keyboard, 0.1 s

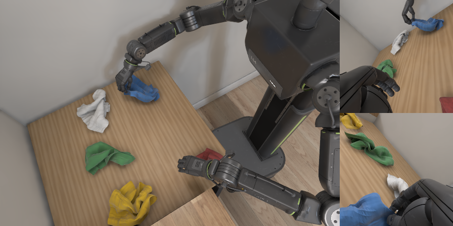R -283 893 632, -9 99 -9, -69 -13 -71, 0, tips 14 36 103, 19 48 105, 3 48 105, -11 43 103, -23 45 92. L 6 860 244, -16 99 7, 89 17 -43, 50, tips 13 -8 105, 18 -71 105, 4 -71 105, -11 -71 102, -23 -73 92. Base. Camera 1802, -8 87 48, 100 9 0

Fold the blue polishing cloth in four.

R> d2 r6 s1 k1 q1
